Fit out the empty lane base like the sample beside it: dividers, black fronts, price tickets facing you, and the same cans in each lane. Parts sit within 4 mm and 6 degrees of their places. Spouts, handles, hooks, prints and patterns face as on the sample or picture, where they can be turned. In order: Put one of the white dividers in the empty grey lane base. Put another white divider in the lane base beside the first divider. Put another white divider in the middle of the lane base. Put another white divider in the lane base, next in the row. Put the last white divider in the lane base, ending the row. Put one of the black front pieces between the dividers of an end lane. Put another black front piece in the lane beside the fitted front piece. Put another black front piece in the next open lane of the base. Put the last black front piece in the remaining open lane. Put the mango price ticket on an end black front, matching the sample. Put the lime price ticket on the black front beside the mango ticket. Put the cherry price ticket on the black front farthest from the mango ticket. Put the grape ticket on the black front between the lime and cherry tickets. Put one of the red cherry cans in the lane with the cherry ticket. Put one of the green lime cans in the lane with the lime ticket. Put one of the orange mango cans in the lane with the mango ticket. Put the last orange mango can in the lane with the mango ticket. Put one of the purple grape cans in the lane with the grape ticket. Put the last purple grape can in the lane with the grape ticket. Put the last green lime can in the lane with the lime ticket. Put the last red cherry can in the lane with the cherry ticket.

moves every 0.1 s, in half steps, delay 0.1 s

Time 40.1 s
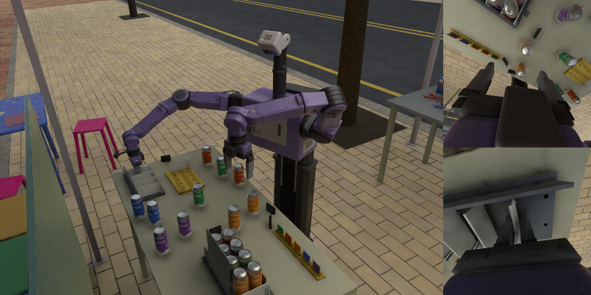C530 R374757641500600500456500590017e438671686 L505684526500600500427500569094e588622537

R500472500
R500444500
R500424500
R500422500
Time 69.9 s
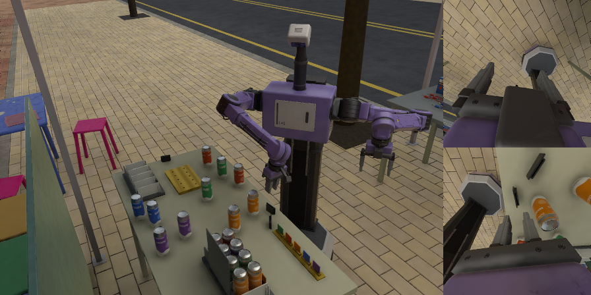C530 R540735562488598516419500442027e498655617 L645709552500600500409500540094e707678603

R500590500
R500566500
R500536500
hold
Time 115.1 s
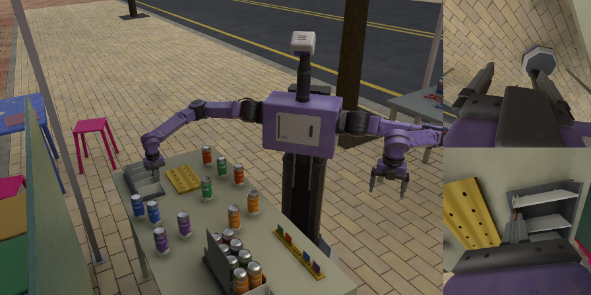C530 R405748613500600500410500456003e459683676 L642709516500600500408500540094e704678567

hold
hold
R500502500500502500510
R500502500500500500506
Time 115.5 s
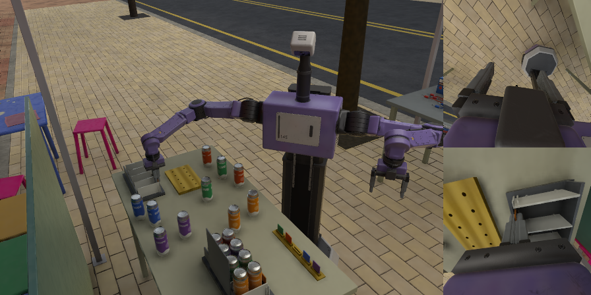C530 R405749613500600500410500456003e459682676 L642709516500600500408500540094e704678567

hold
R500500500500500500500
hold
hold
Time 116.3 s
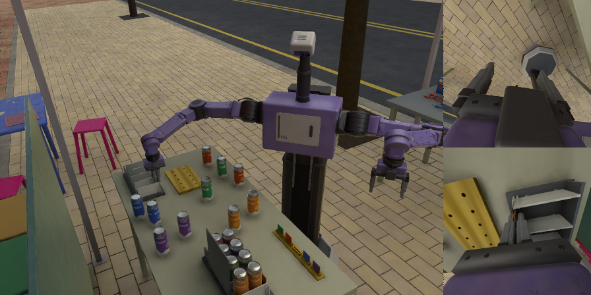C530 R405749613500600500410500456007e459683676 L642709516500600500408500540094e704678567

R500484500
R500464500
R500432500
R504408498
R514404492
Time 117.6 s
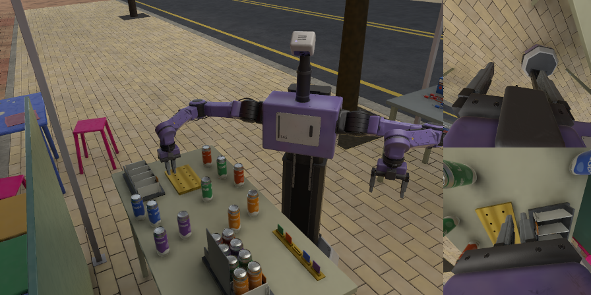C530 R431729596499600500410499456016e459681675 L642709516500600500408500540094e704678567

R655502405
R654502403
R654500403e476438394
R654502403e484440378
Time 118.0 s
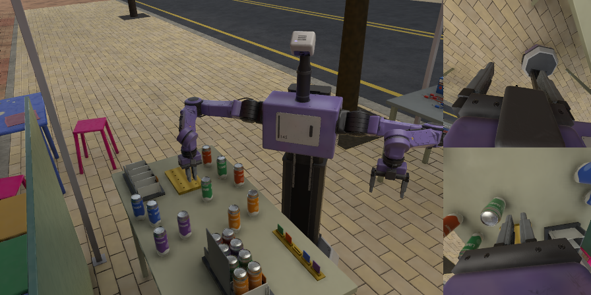C530 R456729580499600500410499456016e454673664 L642709516500600500408500540094e704678567

R656502403e494446362
R656502403e505454353
R656500404
R656504404
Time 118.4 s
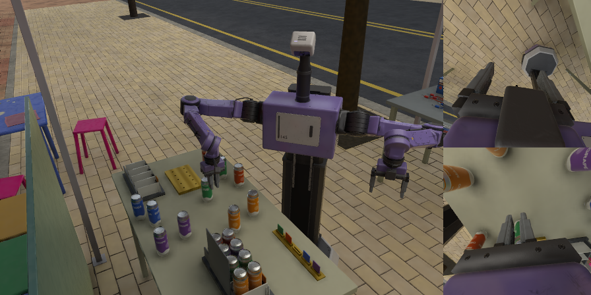C530 R481729564499600501410499456016e453663642 L642709516500600500408500540094e704678567

R656508403
R657522402
R657538402499498498500
R656554403
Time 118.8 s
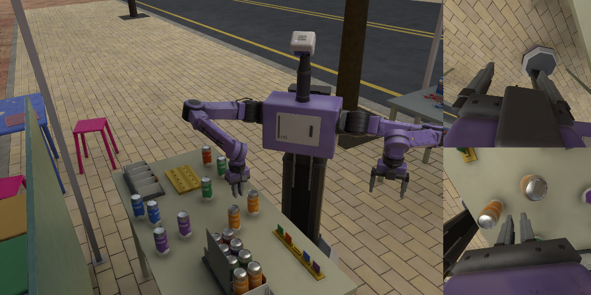C530 R507730548499600501410499456016e460659615 L642709516500600500408500540094e704678567

R654566403
R644570410
R629566421
R598552440
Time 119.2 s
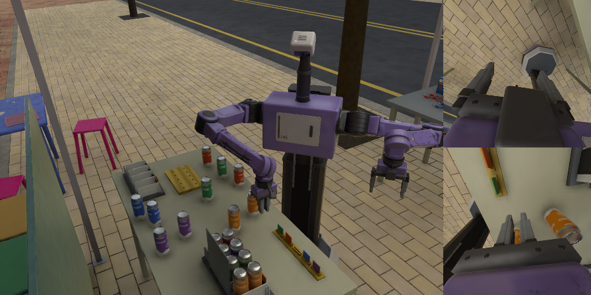C530 R532740532499600501410499456016e477664590 L642709516500600500408500540094e704678567

R567538459
R536522477
hold
hold
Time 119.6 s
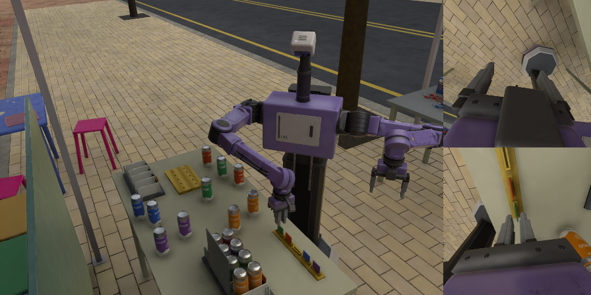C530 R545747524499600501410500456016e489669581 L642710516500600500408500540094e704678567

R502500499
hold
hold
R496510502499500498500
R494520505
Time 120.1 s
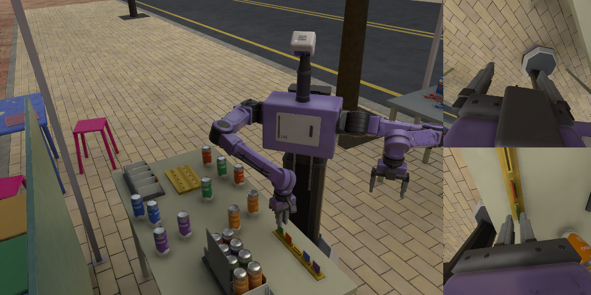C530 R547747523499600500410500456016e490670581 L642709516500600500408500540094e704678567

R492534506
R495540504
R498542501e499530498
R500536500
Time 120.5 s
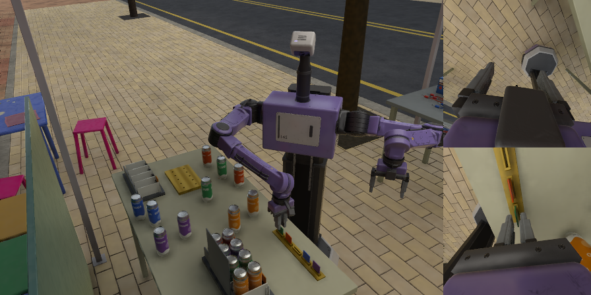C530 R545753524500600500410500456016e489672581 L642709516500600500408500540094e704678567

R500524500
hold
hold
R500500500500500500484
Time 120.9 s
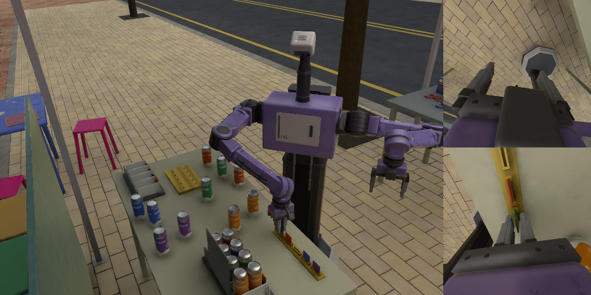C530 R545757524500600500410500456016e489676581 L642709516500600500408500540094e704678567

hold
hold
hold
hold
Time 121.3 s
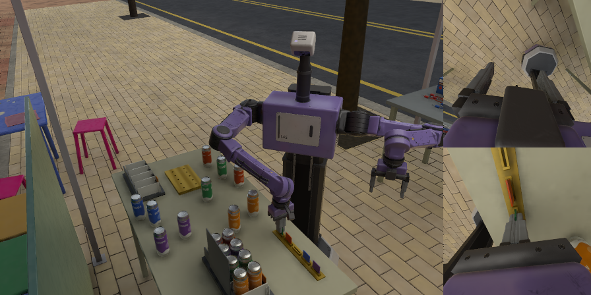C530 R546757524500600500410500456003e489676581 L642709516500600500408500540094e704678567

hold
R500486500
R500466500
R498428501
R492398506
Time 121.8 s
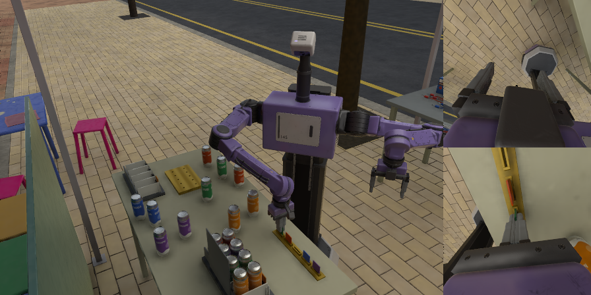C530 R546756524500600500410500456003e489675581 L642709516500600500408500540094e704678567

R473372519
R450364536
R415378559
R387404580
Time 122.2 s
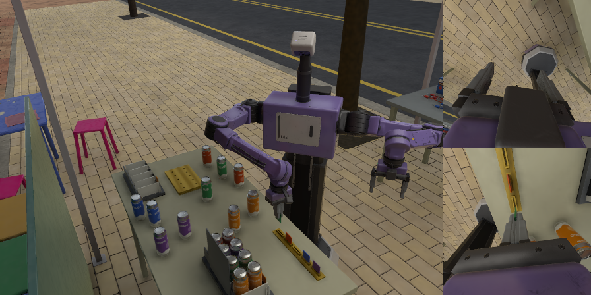C530 R543739525500600499410500456003e483664585 L642710516500600500408500540094e704678567

R365442595
R357472601
R351492603
R352500605
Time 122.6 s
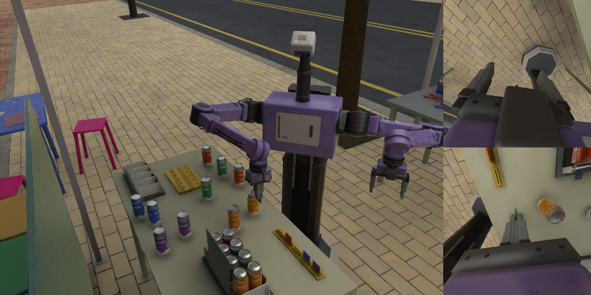C530 R522723540501600499410500456003e467656604 L642709516500600500408500540094e704678567

R352502605
R352502605
R352502605
R352502605
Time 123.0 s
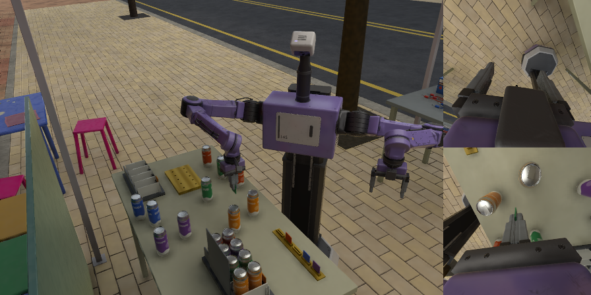C530 R497723558501600499410500456003e455658631 L642709516500600500408500540094e704678567

R352504605
R352504605
R352504605
R351504603
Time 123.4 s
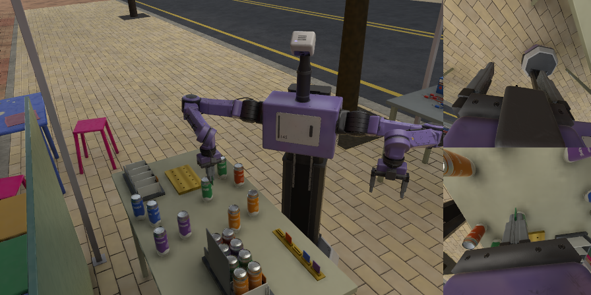C530 R472723575501600499410500456003e453668658 L642709516500600500408500540094e704678567

R350504604e533568592
R350504606e536554578
R349504608
R349502608
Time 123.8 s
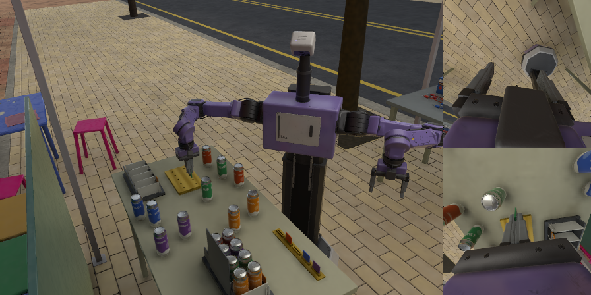C530 R448723592501600499410501455003e459681675 L642709516500600500408500540094e704678567

R349502606
R350502606
R353504602
R362506598
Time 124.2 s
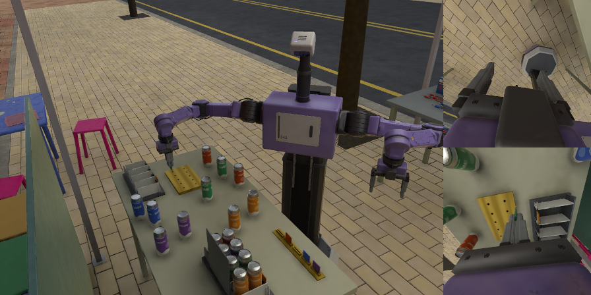C530 R423723609501600499410501456003e463684682 L642709516500600500408500540094e704678567

R383520582
R411538565
R444568541
R471590522
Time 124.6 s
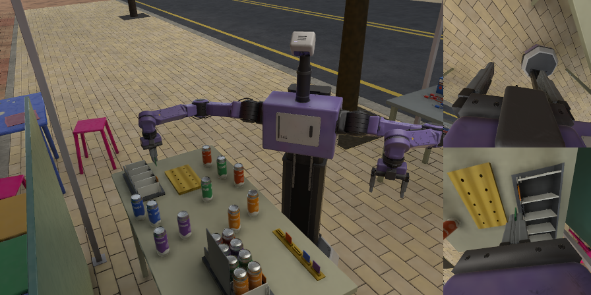C530 R403726623501600499410501456003e462683681 L642709516500600500408500540094e704678567

R488588508
R495568504
R499540503
hold
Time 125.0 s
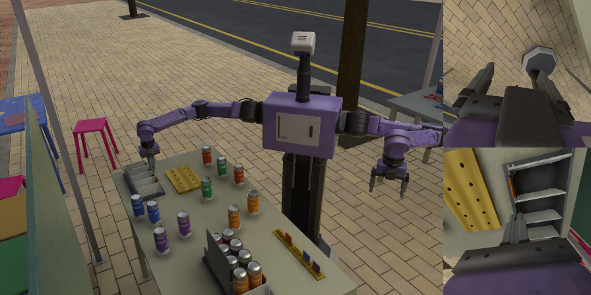C530 R399739626501600500410501456003e462685681 L642709516500600500408500540094e704678567

hold
R500500500
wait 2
R499504498
R498510496
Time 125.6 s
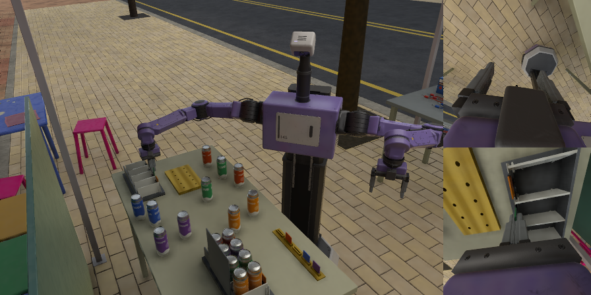C530 R399742626501600500410500456003e462685681 L642709516500600500408500540094e704678567

R498514496
R499514498
hold
hold
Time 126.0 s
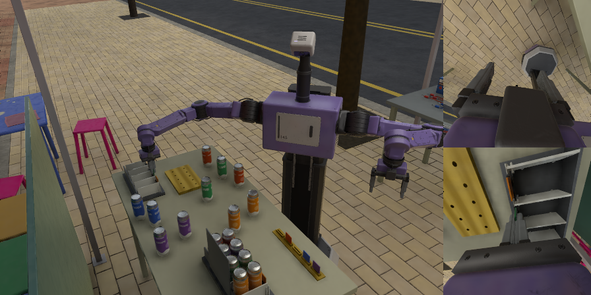C530 R399744626501600500410501456003e462685681 L642709516500600500408500540094e704678567

R500500500
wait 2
R500504500
R498508501501502502500
R498512501
R500514500
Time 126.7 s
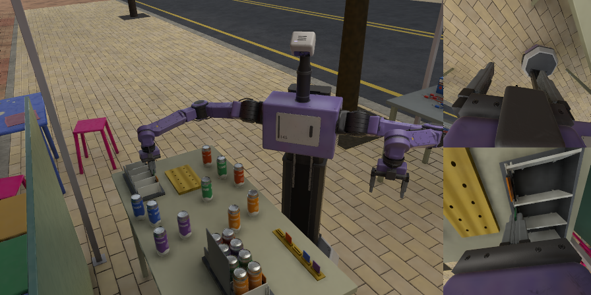C530 R399745626500600500410500456003e462685681 L642709516500600500408500540094e704678567

hold
hold
hold
R501500502
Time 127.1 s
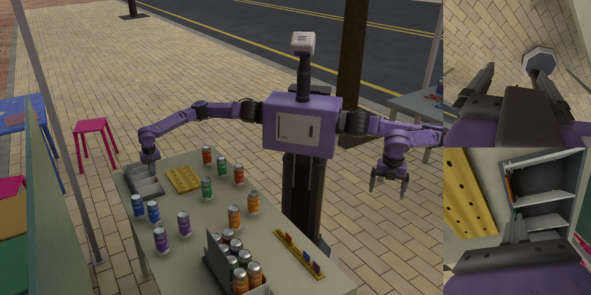C530 R399746626500600500410500456003e462685681 L642709516500600500408500540094e704678567

hold
hold
hold
R500506500
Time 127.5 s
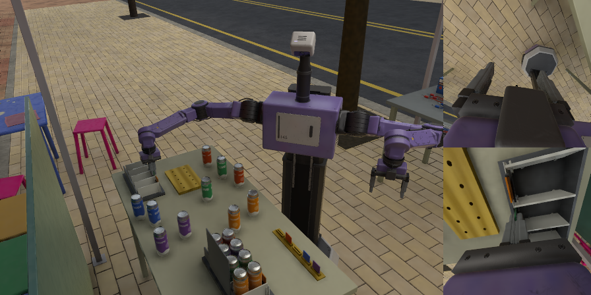C530 R399746626500600500410500456003e462685681 L642709516500600500408500540094e704678567

R500510500
R500514500
R500512500
R500508500
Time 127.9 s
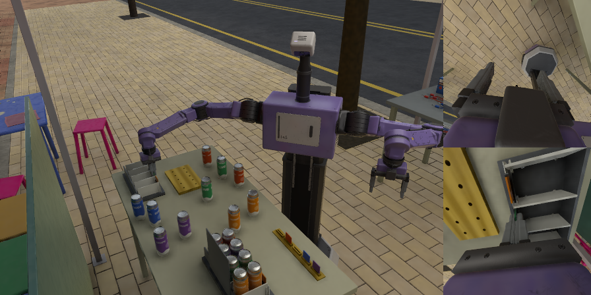C530 R399748626500600500410500457003e462686681 L642709516500600500408500540094e704678567

hold
hold
hold
hold
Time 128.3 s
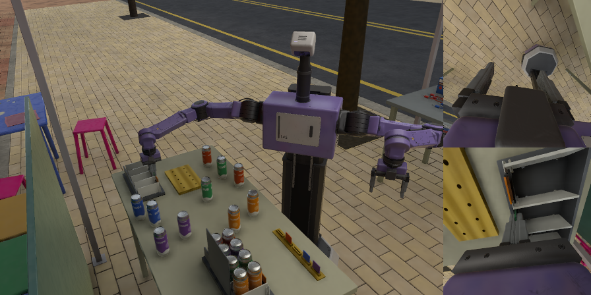C530 R399748626500600500410500456003e462686681 L642709516500600500408500540094e704678567

R500502500500500500510
R500502500500500500506
hold
hold
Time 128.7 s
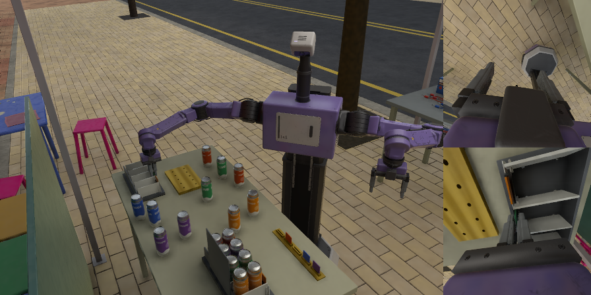C530 R399749626500600500410500456007e462686681 L642709516500600500408500540094e704678567

hold
hold
hold
R500486500
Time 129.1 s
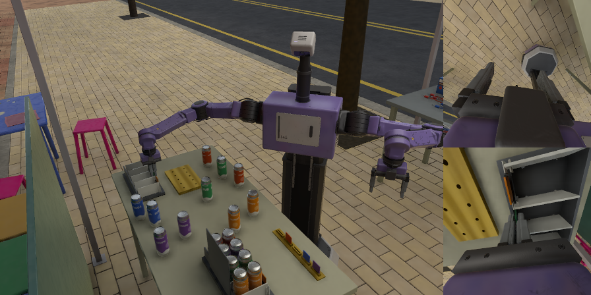C530 R399749626500600500410500456007e462686681 L642709516500600500408500540094e704678567

R500468500
R500436500
R502412499
R512406492
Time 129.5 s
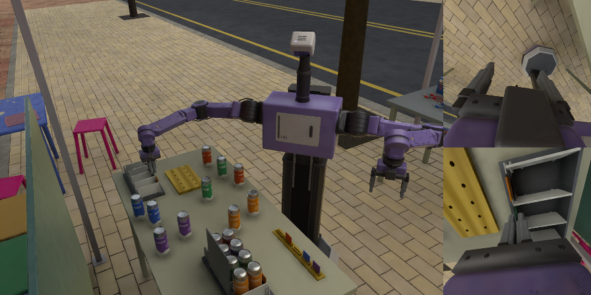C530 R398742626500600500410500456007e462685681 L642709516500600500408500540094e704678567

R527418481500500500509
R552446461
R579472442
R607490421
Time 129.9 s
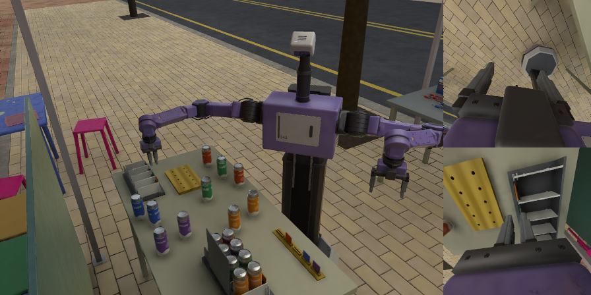C530 R404730622499600500410499456016e463684682 L642709516500600500408500540094e704678567

R625498408
R636500398
R641500394
R643500393
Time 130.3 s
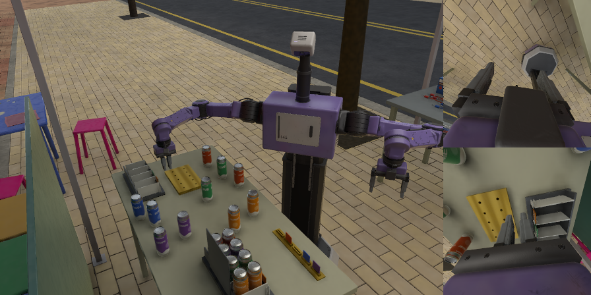C530 R424729607499600500410499456016e463685682 L642709516500600500408500540094e704678567

R643500395
R643502395
R643502395498498496500
R643502395
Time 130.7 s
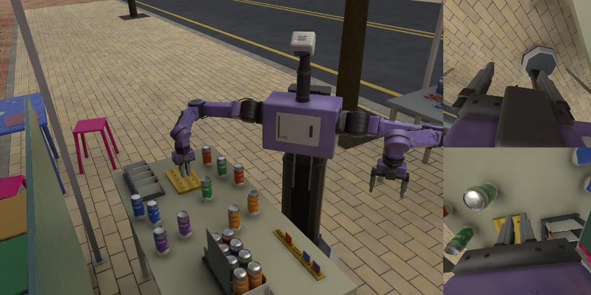C530 R448729589499600501410499456016e458680674 L642709516500600500408500540094e704678567

R643500395
R643500395
R643500395
R643502395e505442348
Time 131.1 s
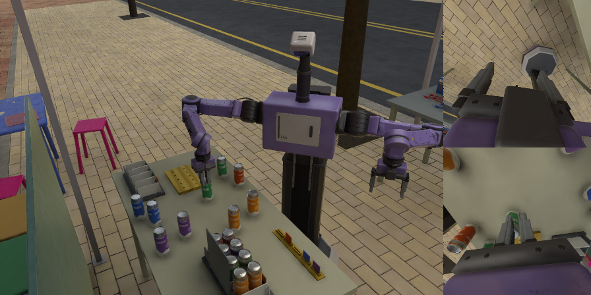C530 R471729571499600501410500456016e453668656 L642709516500600500408500540094e704678567

R643502393e519454344
R644502392e533470340
R645500394
R645500394
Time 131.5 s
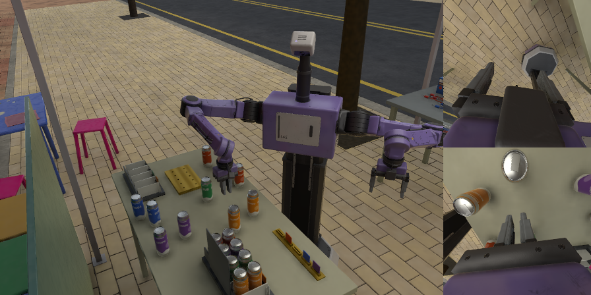C530 R495729554499600501410500456016e455659629 L642709516500600500408500540094e704678567

R645504394
R644516392
R644530392
R644550392
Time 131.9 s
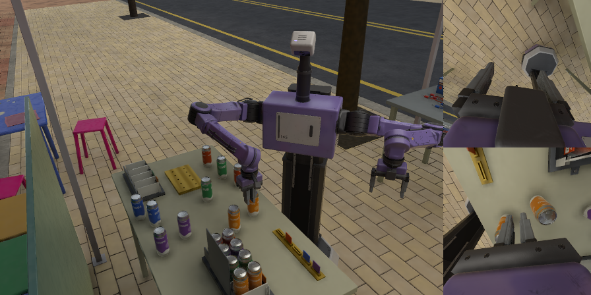C530 R518730536499600501410500456016e467657604 L642709516500600500408500540094e704678567

R643566395
R633574402
R617572414
R589558435
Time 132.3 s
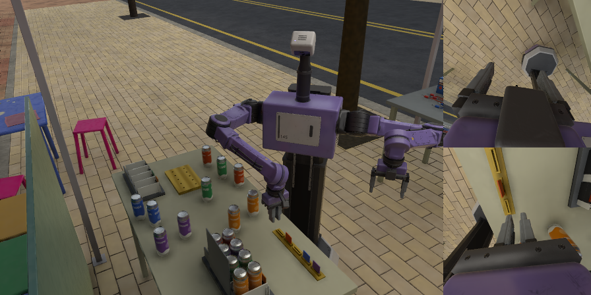C530 R541741519499600501410500456016e487664583 L642709516500600500408500540094e704678567

R559542456
R532522474
hold
hold
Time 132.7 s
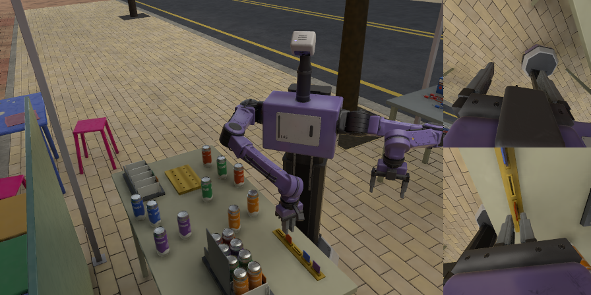C530 R551748512500600500410500456016e501671576 L642709516500600500408500540094e704678567

hold
hold
R500510500
R500520500
R500534500
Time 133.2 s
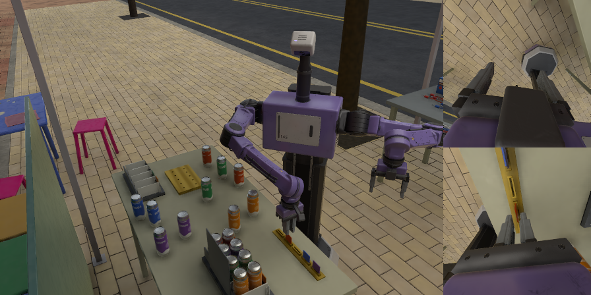C530 R552748512500600500410500456016e501671575 L642709516500600500408500540094e704678567

R500540500
R500542500
R498536501
R498524501
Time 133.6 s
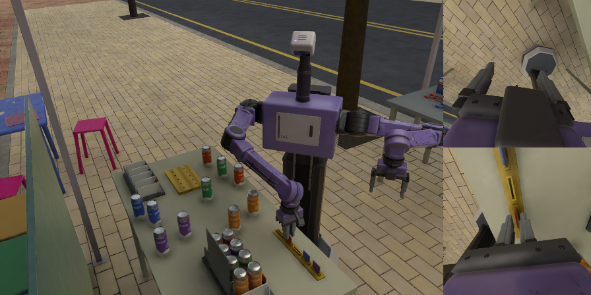C530 R552754512500600500410500456016e502675575 L642709516500600500408500540094e704678567

hold
R500504500
R500500500500500500484
hold
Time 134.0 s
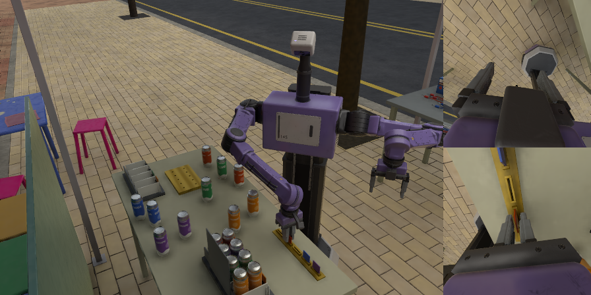C530 R552757512500600500410500456016e502676575 L642709516500600500408500540094e704678567

hold
hold
hold
hold
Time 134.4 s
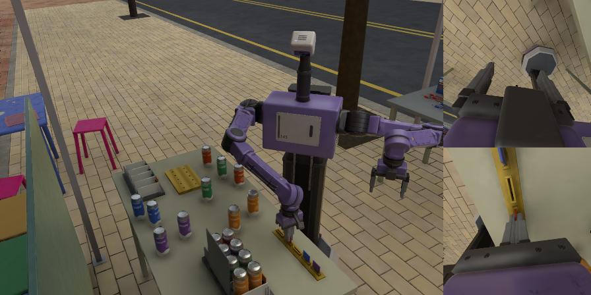C530 R552757512500600500410500455003e502676575 L642709516500600500408500540094e704678567

hold
R500486500
R500468500
R498432501
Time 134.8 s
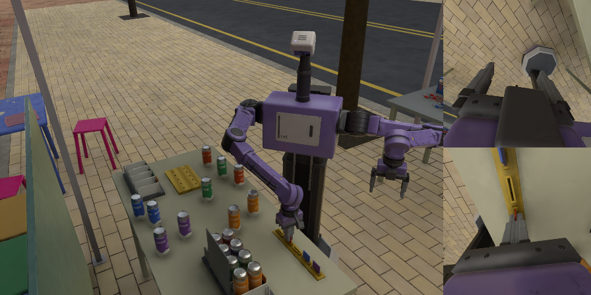C530 R552756512500600500410500456003e502676575 L642709516500600500408500540094e704678567

R494402505
R479374521
R458364537
R428378564
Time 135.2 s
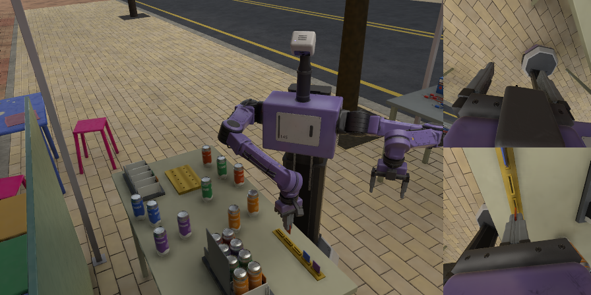C530 R550740513500600499410500456003e499668576 L642710516500600500408500540094e704678567

R402402584
R382438602
R371468612
R366490616
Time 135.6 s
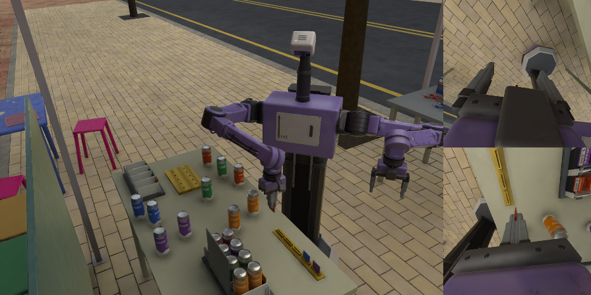C530 R534724527500600499410500456003e482656588 L642709516500600500408500540094e704678567

R364498617
R364500617
R364500617e419516651
R366502616e434526658
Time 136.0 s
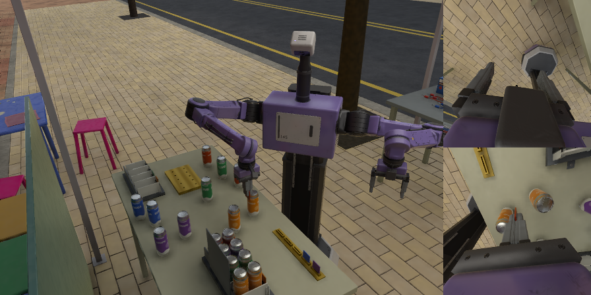C530 R511723546500600499410500456003e463654610 L642709516500600500408500540094e704678567

R366502616
R366502616
R366502616
R367504618
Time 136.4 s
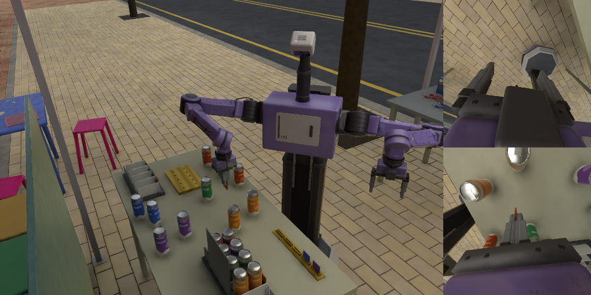C530 R491723563500600499410500456003e454659638 L642709516500600500408500540094e704678567

R366504616
R366504616
R366502616
R366502616
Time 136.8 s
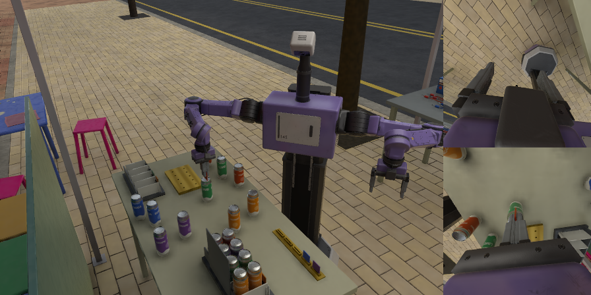C530 R466723584501600499410500455003e455673665 L642709516500600500408500540094e704678567

R364502617e551564593
R365504619
R363502620
R363502620
